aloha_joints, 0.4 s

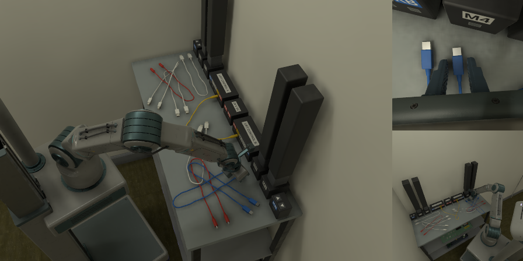R joints 63 47 32 103 -22 19 -23, 549 -323 20, 40 1 -92, 0 -100 -1, 27. Torso joints 545. Base. Camera -1 -788 1168, 37 50 -78, 81 -59 0
[1.093, 0.825, 0.561, 1.791, -0.383, 0.326, -0.404, 0.24, 0.545, 0.000, 0.000, 0.000]

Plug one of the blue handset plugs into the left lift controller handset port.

[1.090, 0.829, 0.557, 1.789, -0.384, 0.323, -0.404, 0.00, 0.545, 0.000, 0.000, 0.000]
